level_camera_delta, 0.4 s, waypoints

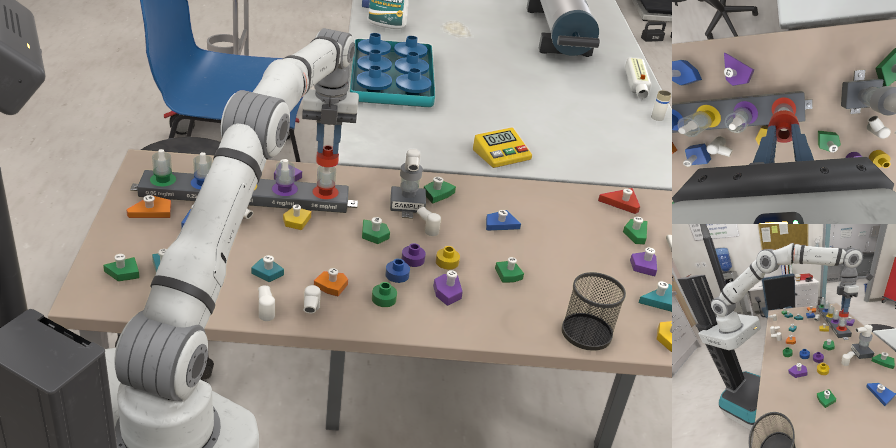R 35 965 1635, 0 100 0, 100 0 -7, 21. Base. Camera 1109, 3 58 81, 100 -5 0

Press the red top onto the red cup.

R500504500500499500488 B500500500
